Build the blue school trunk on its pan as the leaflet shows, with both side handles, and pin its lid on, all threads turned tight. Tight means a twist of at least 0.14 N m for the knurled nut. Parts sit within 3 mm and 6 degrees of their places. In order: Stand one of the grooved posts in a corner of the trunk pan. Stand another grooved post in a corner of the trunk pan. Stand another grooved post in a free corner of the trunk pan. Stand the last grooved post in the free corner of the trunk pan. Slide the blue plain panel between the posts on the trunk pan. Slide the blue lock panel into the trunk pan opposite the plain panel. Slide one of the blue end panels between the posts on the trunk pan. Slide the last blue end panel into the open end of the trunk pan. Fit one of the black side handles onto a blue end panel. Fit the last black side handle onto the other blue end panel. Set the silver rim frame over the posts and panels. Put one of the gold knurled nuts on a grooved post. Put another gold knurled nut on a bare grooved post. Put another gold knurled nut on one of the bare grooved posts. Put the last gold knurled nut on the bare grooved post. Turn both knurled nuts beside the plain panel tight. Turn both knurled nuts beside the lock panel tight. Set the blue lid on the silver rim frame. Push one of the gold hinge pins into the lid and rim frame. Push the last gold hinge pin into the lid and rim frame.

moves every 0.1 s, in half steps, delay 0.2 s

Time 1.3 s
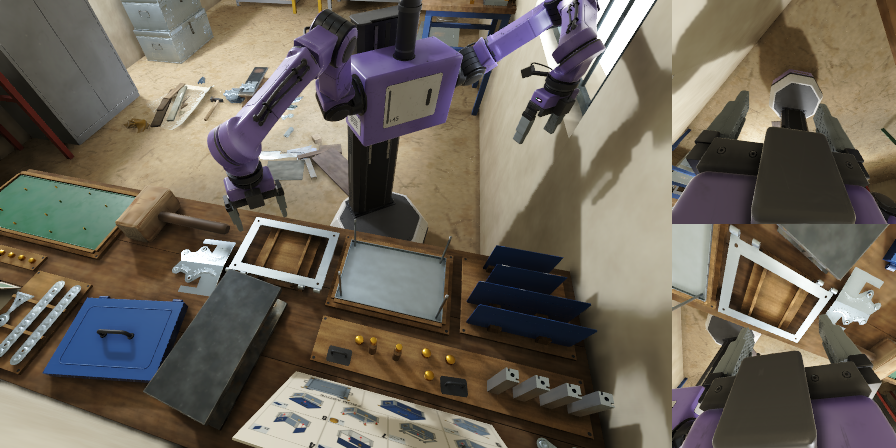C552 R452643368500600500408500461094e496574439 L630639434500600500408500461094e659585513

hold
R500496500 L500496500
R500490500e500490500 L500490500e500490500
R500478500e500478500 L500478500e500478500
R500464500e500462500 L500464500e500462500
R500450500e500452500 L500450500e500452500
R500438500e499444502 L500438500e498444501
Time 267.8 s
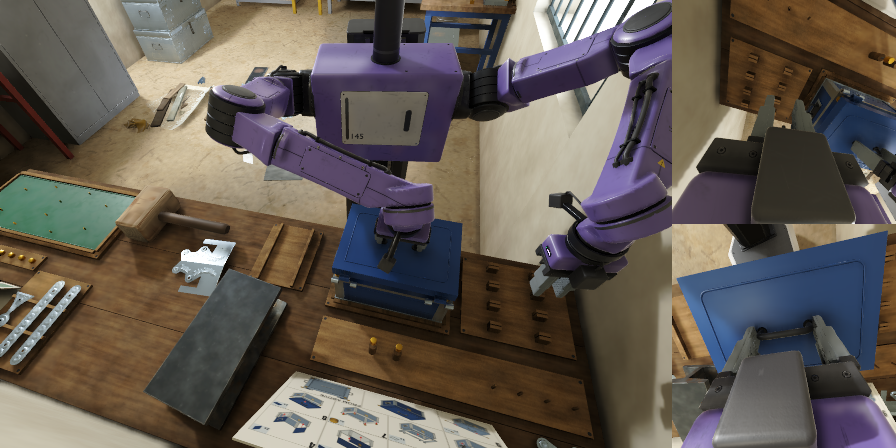C552 R531648354508594532597500474078e454579375 L591635317500600500400500509027e628561391

R500514500
R500508500
hold
hold
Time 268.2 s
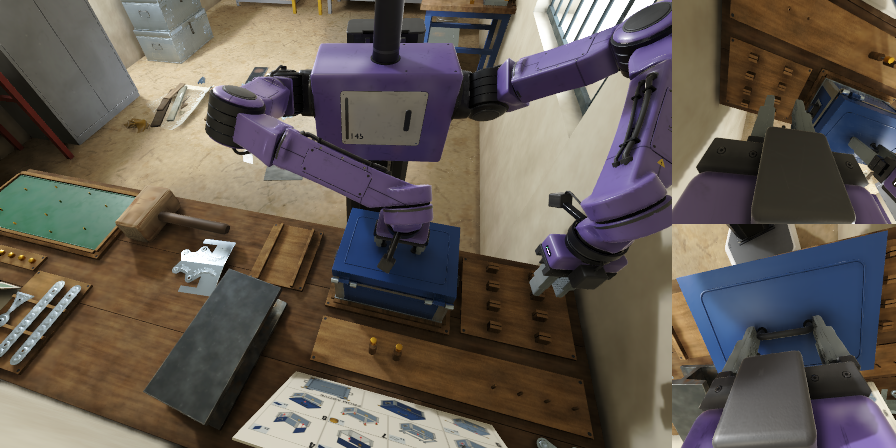C552 R531651354508595529597500474078e454579375 L591634317500600500400500509027e628561391

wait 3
R500500500
R500504500
R500508500
R500508500
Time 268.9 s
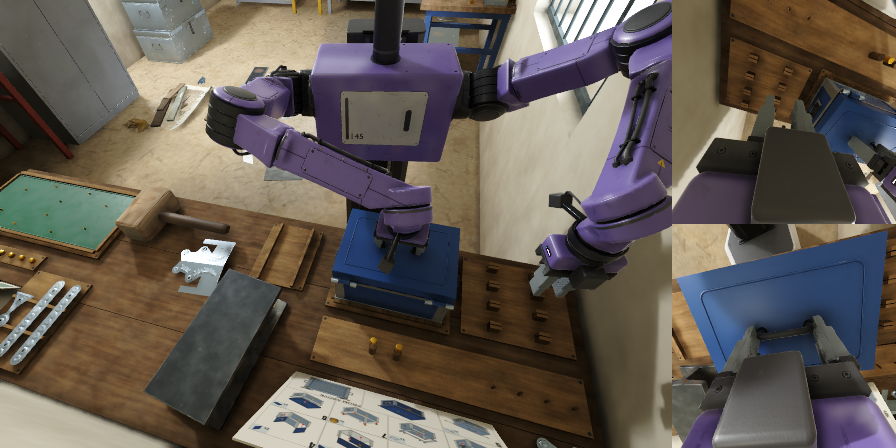C552 R531651354507595529597500474078e454579374 L591634317500600500400500509027e628561391

R500506500
R500502500498500501500
hold
hold
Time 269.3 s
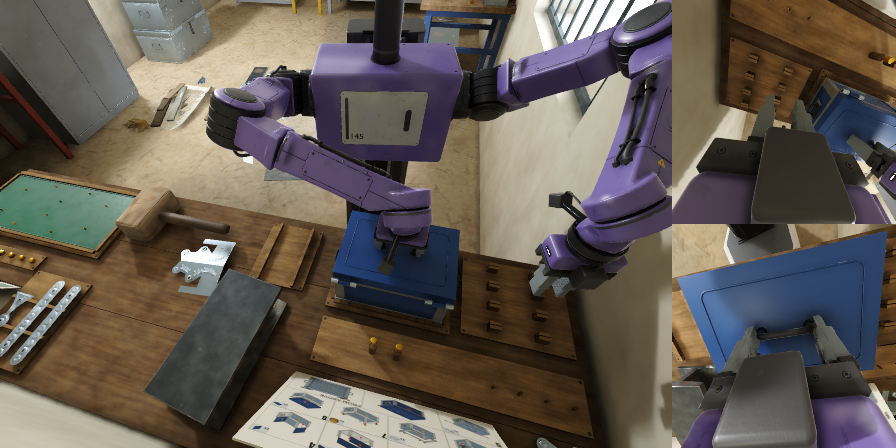C552 R531653354508595529597500474078e454580374 L591634317500600500400500509027e628561391

hold
R499502502500500500516
hold
hold
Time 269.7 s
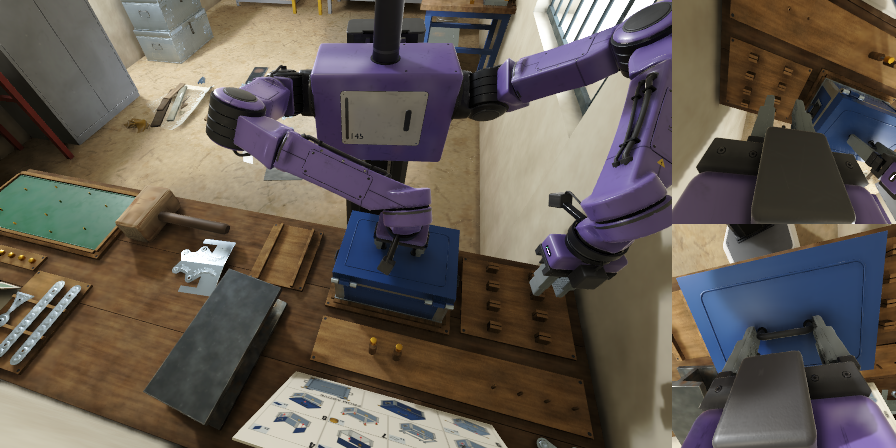C552 R531653354508596528597500474080e454580374 L591634317500600500400500509027e628561391

hold
R500494500
R500462500
R499430496501504502500e498472513
R495422485496528507500
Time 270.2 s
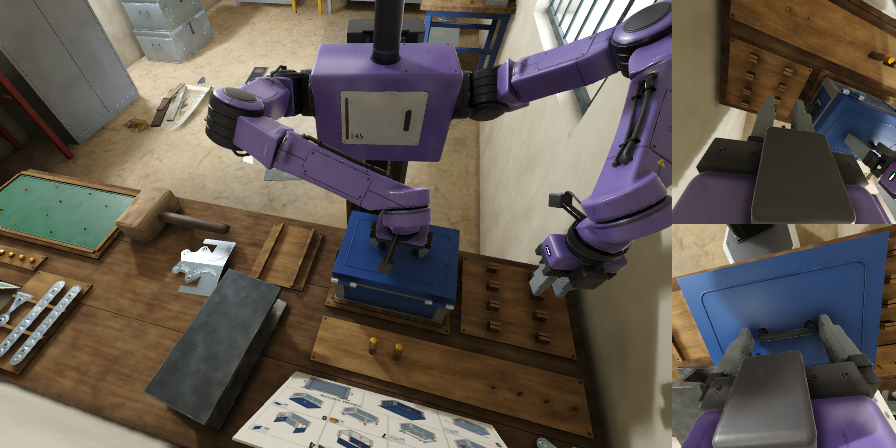C552 R531653354508596528597500474094e454580374 L591634317500600500400500509027e628561391

R491436469493556512500
R480464441490580516500
R470492415490592514460
R460518391491594513460
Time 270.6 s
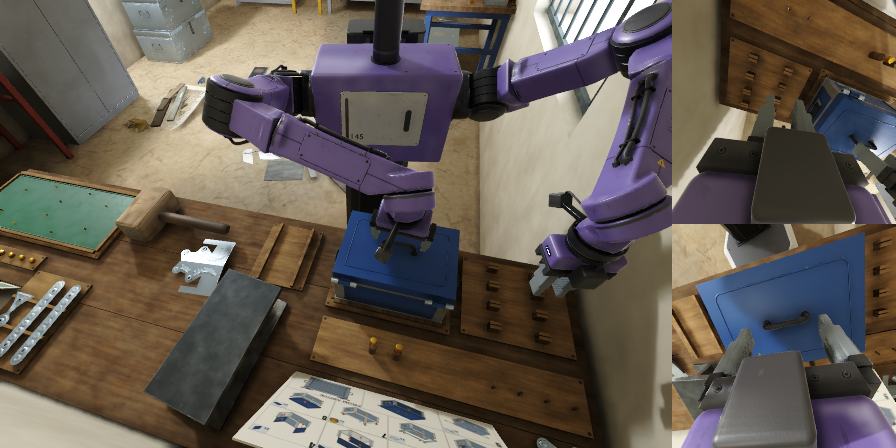C552 R531643352508596526593502463094e453574377 L591634318500600500400500509027e628561391

R454540376491594511460e508510493
R450556369492592509480
R450570369491590505500
R454580376490592503500
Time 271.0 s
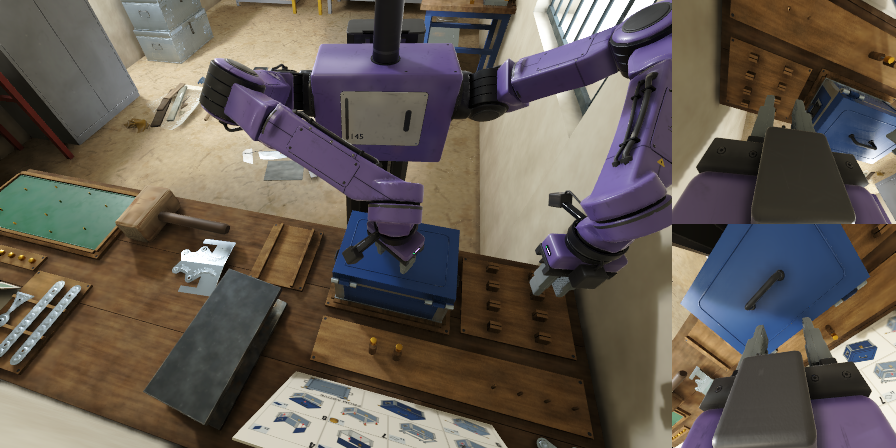C552 R526643337511598516563505423042e455571379 L591634318500600500400500509027e628561391

R457586386492594500500
R465590406491596499500
R475586430493592496500
R485562457494566495500
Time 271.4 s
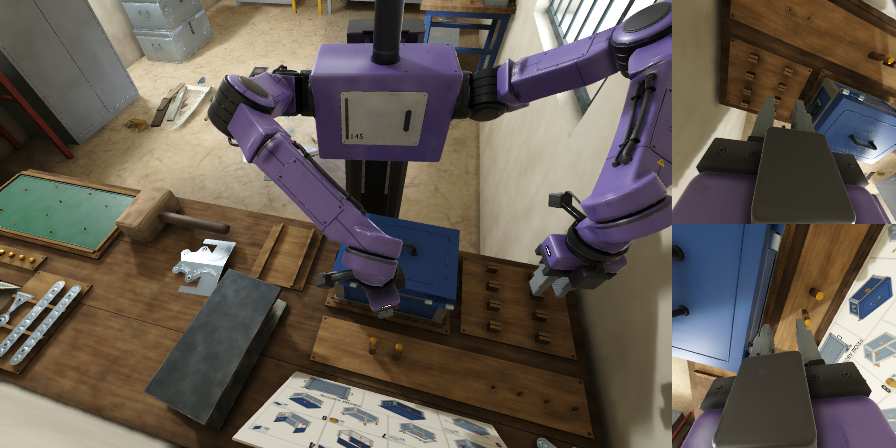C552 R518655317514599506517503402034e458577375 L591634317500600500400500509027e628561391

R494536479497538497500
hold
hold
hold
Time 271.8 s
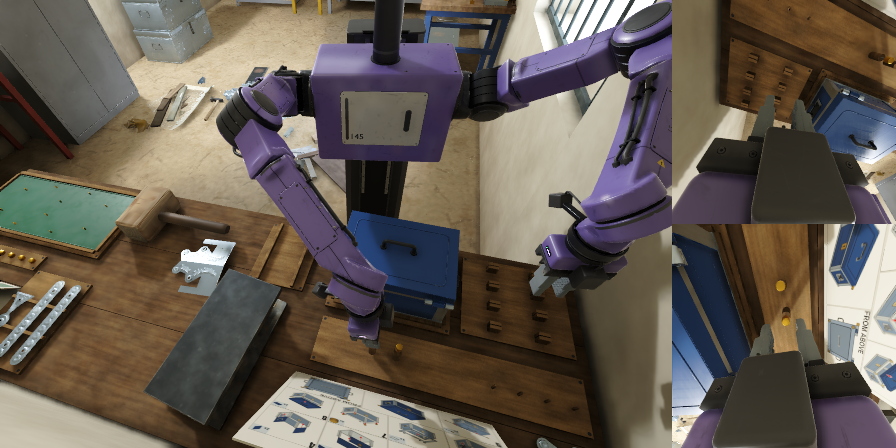C552 R515666308517599497477501403034e460581373 L591634317500600500400500509027e628561391

hold
R500518500
R500536500498498501500
R501548502e500526492
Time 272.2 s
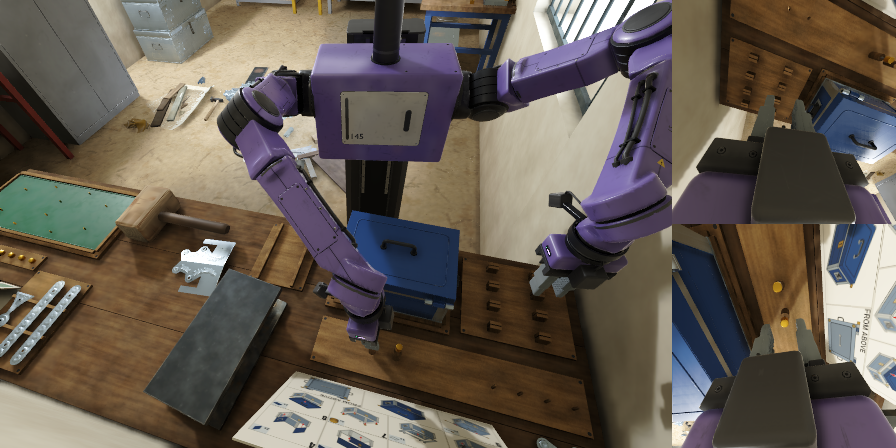C552 R515667308517598496474500403034e460581373 L591634317500600500400500509027e628561391

R501550502
R500538500
R500526500
R500512500
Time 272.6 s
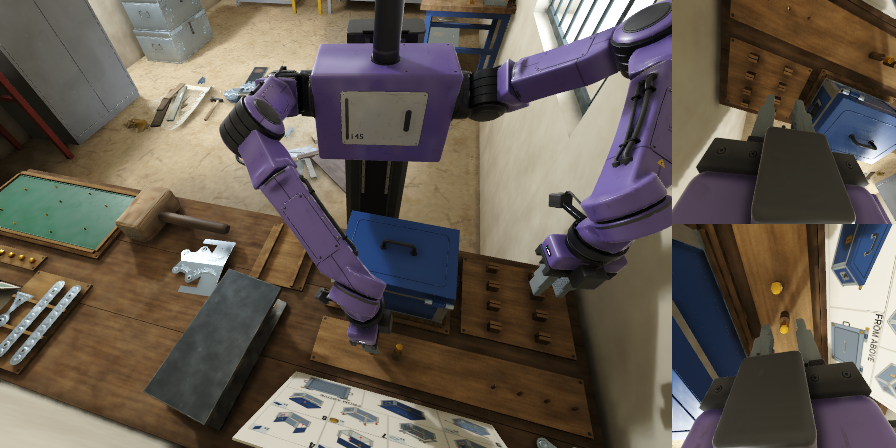C552 R515674308517598496475500403034e461584372 L591634317500600500400500509027e628561391

hold
hold
R500502500500500500466
hold
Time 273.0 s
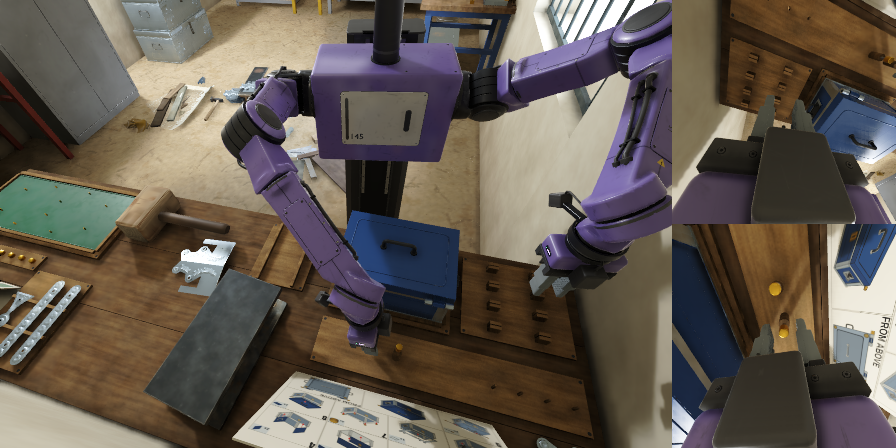C552 R515676308517598495475500403034e461586372 L591634317500600500400500509027e628561391

R500500500
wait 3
R500478500
R500454500
R500434500
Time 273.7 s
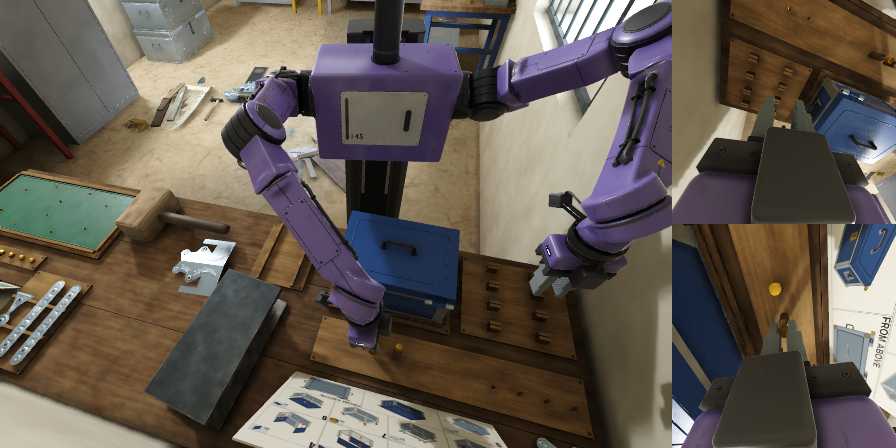C552 R515676308517598495475500403013e461586372 L591634317500600500400500509027e628561391

R499426502
R499426502
R498428501501506498500
R495438504502530485500
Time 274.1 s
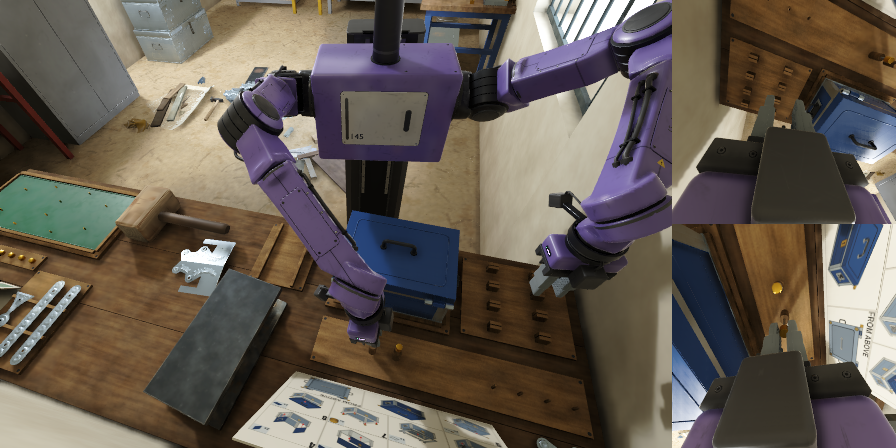C552 R515668308517598495475499403013e460581373 L591634317500600500400500509027e628561391

R490450507506558471500
R474462518510580457500e416460534
R459472529514588450500e396462544
R439482542519590446500e378470554
